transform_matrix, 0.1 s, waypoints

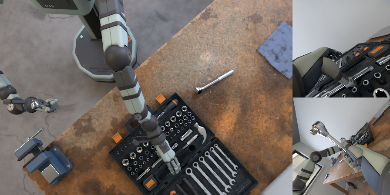R 489 19 172, -68 66 32, 68 73 -5, 0, tips 54 81 66, 19 36 48, 4 36 44, -10 35 41. L 745 473 65, 63 22 -75, -53 -58 -62, 81, tips 12 12 102, 18 -88 105, 4 -89 105, -10 -90 103. Camera 568 378 984, -11 -1 -99, -6 100 0
right matrix: 0.265 0.684 -0.679 0.489 -0.185 0.727 0.661 0.019 0.946 -0.050 0.320 0.172; gripper: 0.000; thumb: 0.054 0.081 0.066; index: 0.019 0.036 0.048; middle: 0.004 0.036 0.044; ring: -0.010 0.035 0.041
left matrix: 0.570 -0.529 0.629 0.745 -0.783 -0.583 0.218 0.473 0.251 -0.616 -0.746 0.065; gripper: 0.081; thumb: 0.012 0.012 0.102; index: 0.018 -0.088 0.105; middle: 0.004 -0.089 0.105; ring: -0.010 -0.090 0.103

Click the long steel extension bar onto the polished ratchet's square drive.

right matrix: 0.263 0.684 -0.680 0.489 -0.182 0.728 0.661 0.019 0.947 -0.050 0.316 0.172; thumb: 0.054 0.080 0.067; index: 0.019 0.038 0.047; middle: 0.004 0.038 0.044; ring: -0.010 0.037 0.039
left matrix: 0.569 -0.523 0.634 0.748 -0.784 -0.579 0.225 0.477 0.249 -0.625 -0.739 0.068; gripper: 0.073; thumb: 0.010 0.006 0.103; index: 0.018 -0.089 0.105
